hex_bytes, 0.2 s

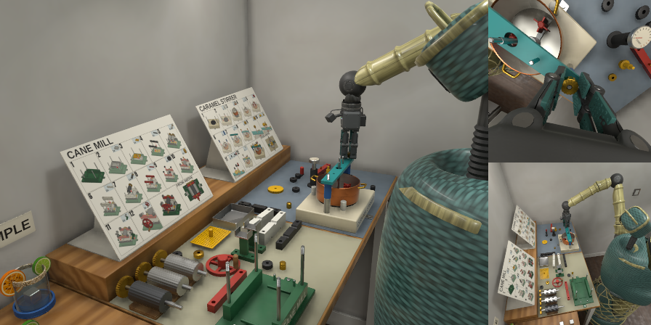R 345 455 1334, -1 100 -1, 12 1 99, 24. Base. Camera 632, -1 34 94, 100 3 0

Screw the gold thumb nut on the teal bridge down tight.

8008008007FF804812D37800800800
